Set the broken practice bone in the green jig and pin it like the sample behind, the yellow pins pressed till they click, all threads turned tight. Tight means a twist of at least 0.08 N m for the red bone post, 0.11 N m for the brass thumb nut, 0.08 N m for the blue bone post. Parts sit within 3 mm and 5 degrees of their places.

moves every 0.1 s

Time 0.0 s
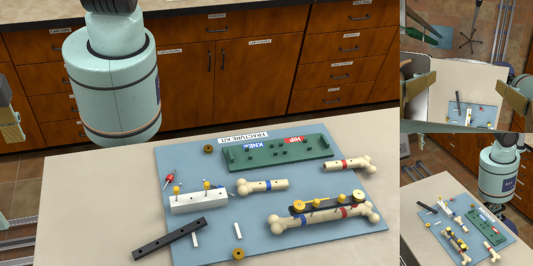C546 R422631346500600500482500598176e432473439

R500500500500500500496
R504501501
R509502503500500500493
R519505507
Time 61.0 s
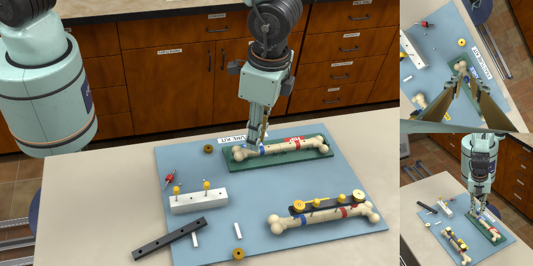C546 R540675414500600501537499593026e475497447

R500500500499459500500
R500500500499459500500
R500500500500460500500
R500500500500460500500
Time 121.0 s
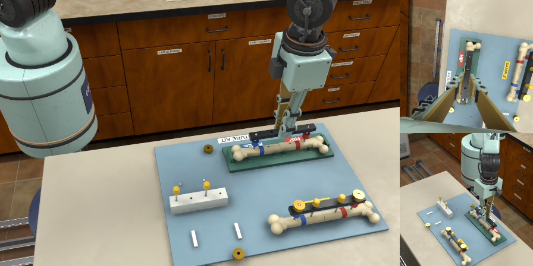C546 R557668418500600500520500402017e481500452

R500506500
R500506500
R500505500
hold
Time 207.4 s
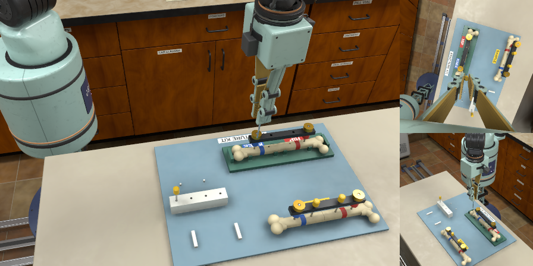C546 R541646408500600501529501404012e460485451

R530512527501510498500
R521512520501507498500
R512511512502505498500
R506508505
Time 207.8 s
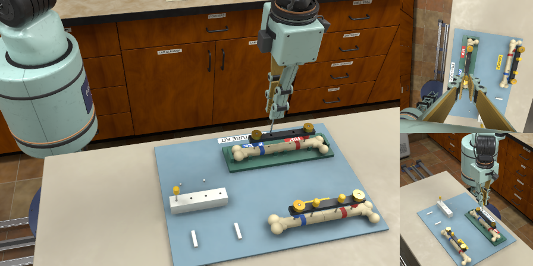C546 R549650416501600501520501402012e467488455

hold
R500501500
hold
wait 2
R500501499
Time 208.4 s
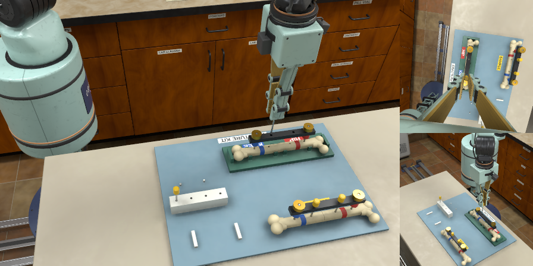C546 R549651416502600502520501402012e468489454

R501502498501500500500
R501504499
R500505500
R500506500
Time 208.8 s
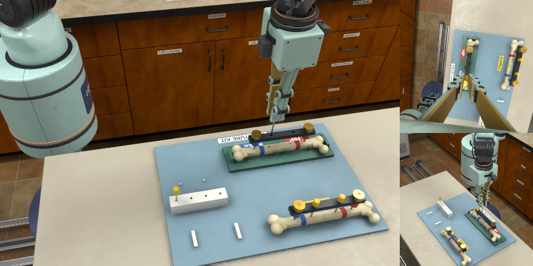C546 R549652416502600503520502402012e468490453

R500506500
R500506500
R500505500
R500505500
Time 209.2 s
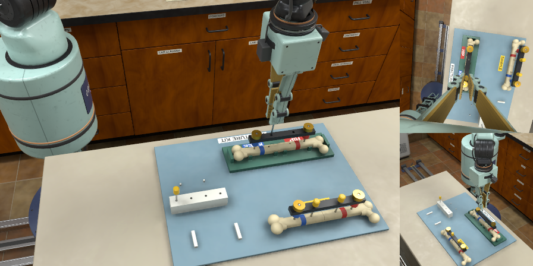C546 R549655416502600503520502402012e470491453

R500506500
R500506500
R499505500
R499505500
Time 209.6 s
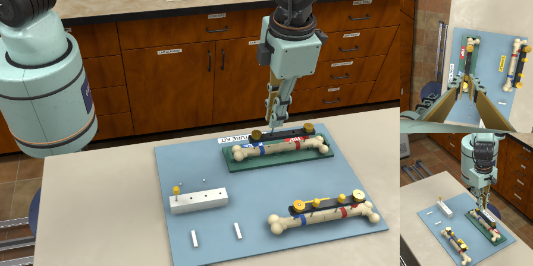C546 R549657416502600503520502402012e471492452

R500505500
R501506500
R500506500
R500506500
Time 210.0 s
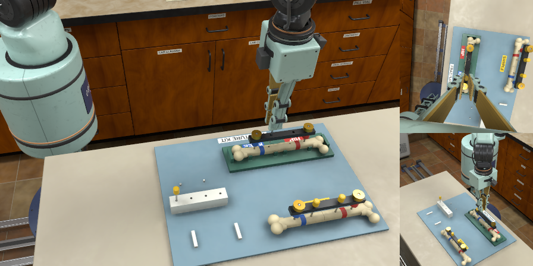C546 R549660416502600503520502402012e472493451

R500505500
R500505500
R500505500
R500506501
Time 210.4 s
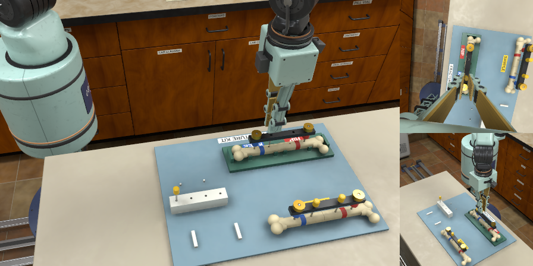C546 R549662416502600503520502402012e473494451

R500506501
R500506500
R500504500
R500502500
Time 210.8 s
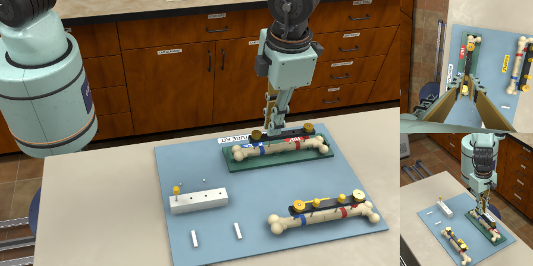C546 R549664416502600503520502402012e474495450

R500501500
hold
hold
R500504500
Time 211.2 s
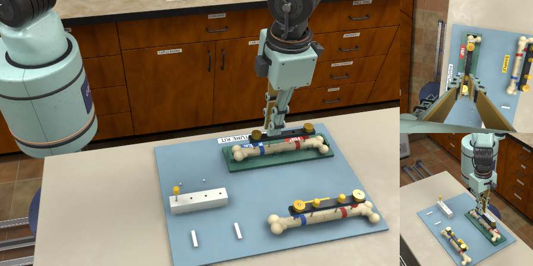C546 R549664416502600503520502402012e474495450

R500506500
R500507501
R500508501499500500500
R500508501
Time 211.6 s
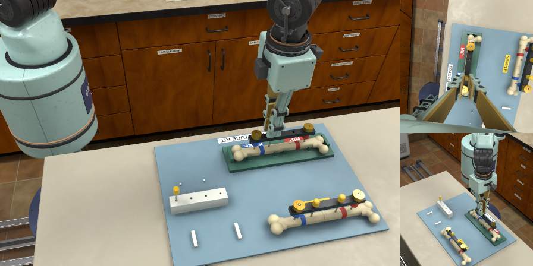C546 R549666416502600502520502402012e475495450

R500509500
R500511500
R500512501500500500500
R499512501
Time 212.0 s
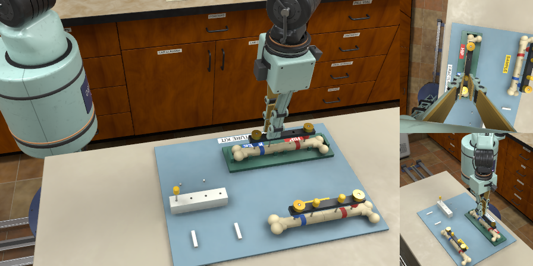C546 R549668416503600502520501402013e476496450

hold
hold
R499503500500500501511
R499500500
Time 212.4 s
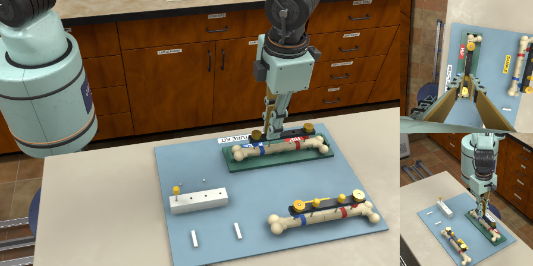C546 R549668416503600501520501402012e476496450

R499499500
hold
hold
hold
hold
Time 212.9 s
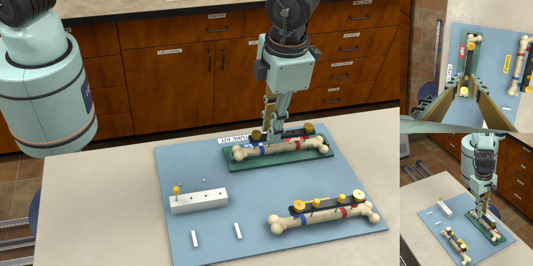C546 R549668416502600501520501402024e476496450

hold
R500496500
R499490500
R494485496
R487484490500500500503
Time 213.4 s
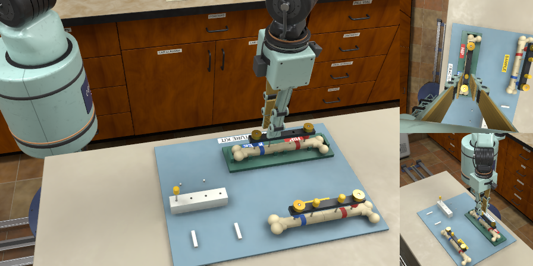C546 R549665416502600501520501402024e473494451

R475488481
R465494475500500501500
R459499470
R455502468
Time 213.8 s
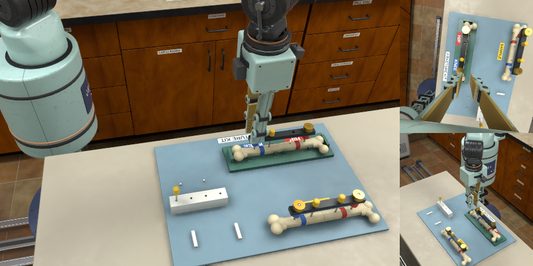C546 R534661406503600501520501402027e464489446

R454502466
R454502466499500502500
R454502467
R454503466
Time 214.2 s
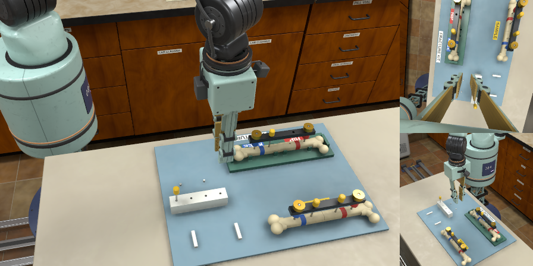C546 R515662391503600501520501402027e454487438

R454503466
R456503468498500503500
R461504472
R469505478
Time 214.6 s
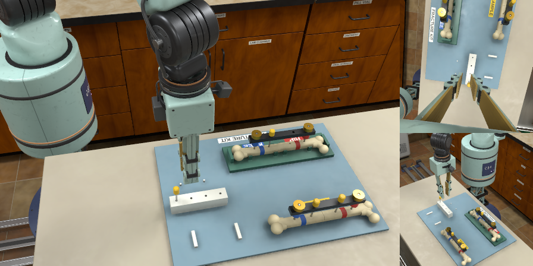C546 R496663378502600501520501402027e444486430

R480507485
R490506493
R498503498
hold
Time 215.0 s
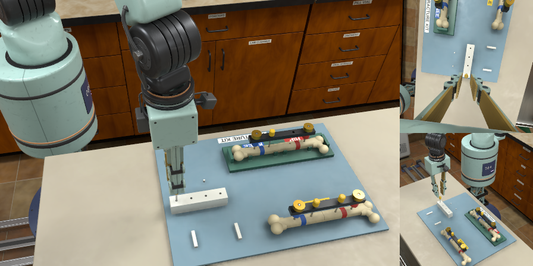C546 R490665374501600500520500402027e443486427

hold
R500500500
R500501500
R500503500
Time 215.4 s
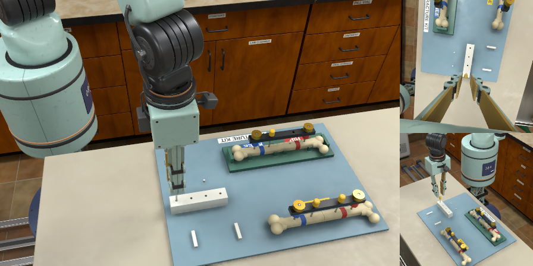C546 R490665374500600500520500402027e443486427

R500507500
R500512500
R500514500
R500512500
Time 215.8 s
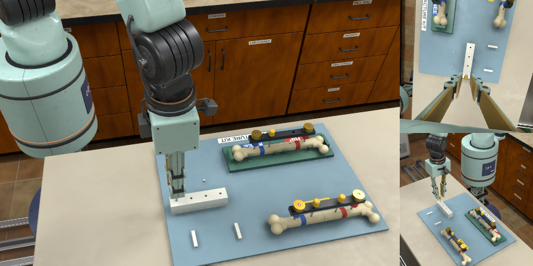C546 R490670374500600500520500402027e445489425

R500507500
R500503500
hold
R500500500
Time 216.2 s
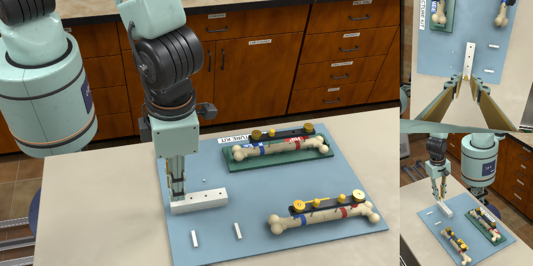C546 R490672374500600500520500402027e446490424

R500500500500500500473
hold
hold
hold
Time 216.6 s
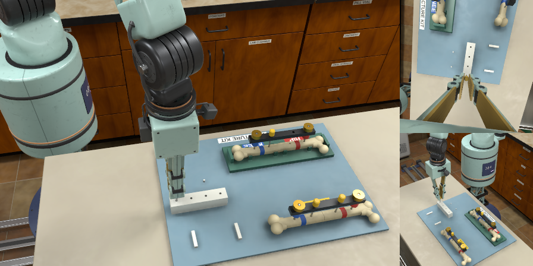C546 R490672374500600500520500402013e446490424

hold
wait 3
R500496500
R500490500
R500481500
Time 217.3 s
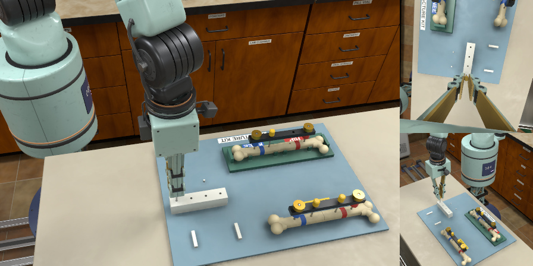C546 R490670374500600500520500402012e445489425

R500475499
R500471500
R502472502
R514477509
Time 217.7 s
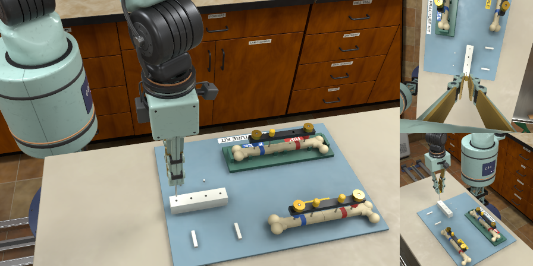C546 R490658374500600500520499402012e440483431

R529484517
R542491524501500501500
R547495529
R549497529502500499500
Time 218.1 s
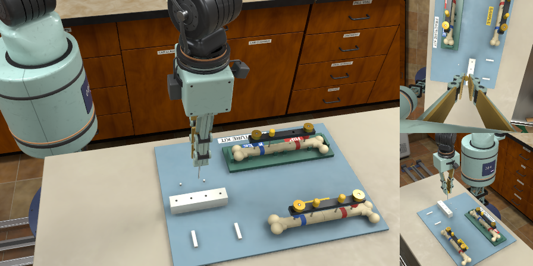C546 R506653383498600500520500402012e447483438

R549497530
R547497529
R547497529502500498500
R547497528
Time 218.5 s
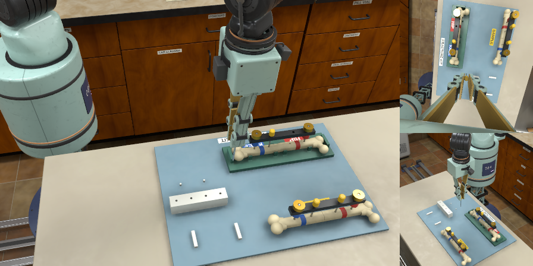C546 R524652394498600501520501402012e457486444

R547497528502500498500
R547497528
R547497528
R546498527502500498500
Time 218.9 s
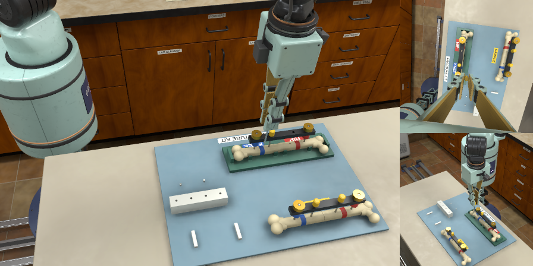C546 R544650406498600502520502402012e468490450

R543499526
R537501521
R527502517
R516504509501500497500
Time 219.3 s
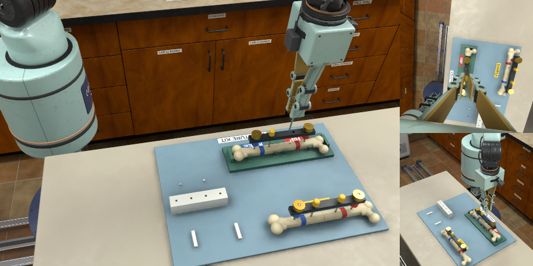C546 R561650417498600503520503402012e477495454

R507504504
hold
hold
hold
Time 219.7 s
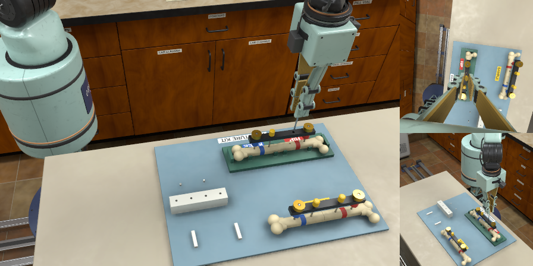C546 R564651418501600504520504402012e477496454

hold
R500501500
R500502500
R500503500
